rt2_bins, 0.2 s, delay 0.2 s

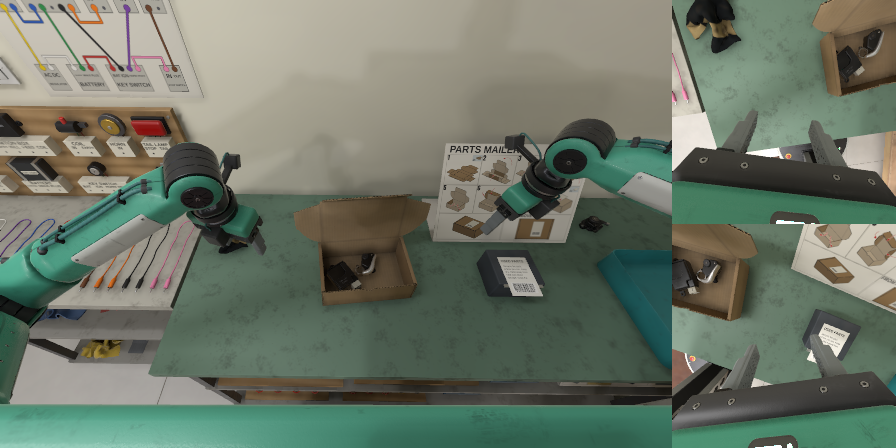R 529 -344 273, 15 8 -99, 52 -86 0, 67. L 471 191 269, 16 -6 -98, -32 -95 1, 67. Base. Head 0 50. Camera 133 7 738, 64 0 -77, 0 -100 0

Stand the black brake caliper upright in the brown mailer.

0 128 127 128 128 128 128 101 128 127 128 128 128 128 100 126 86 139 128 128
